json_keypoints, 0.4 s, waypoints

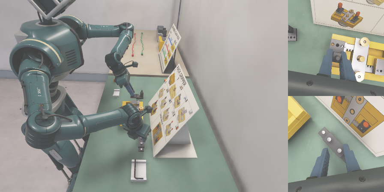R 454 -254 51, 21 37 -90, 86 -51 -1, 30. L 404 5 129, 46 1 -89, -2 -100 -2, 15. Base. Camera 435 -957 705, 3 85 -53, 100 -1 5
{"right": {"points": [428.9, -298.6, 159.0, 432.5, -240.9, 50.9, 475.2, -266.5, 50.2]}, "left": {"points": [348.4, 4.1, 235.6, 403.5, -12.4, 128.8, 404.2, 22.7, 129.5]}, "base": [0.0, 0.0, 0.000]}

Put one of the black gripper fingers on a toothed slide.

{"right": {"points": [428.8, -298.4, 159.8, 432.4, -240.8, 51.7, 475.2, -266.3, 51.0]}, "left": {"points": [348.4, -9.5, 227.1, 404.5, -17.6, 120.8, 404.4, 2.4, 121.1]}}
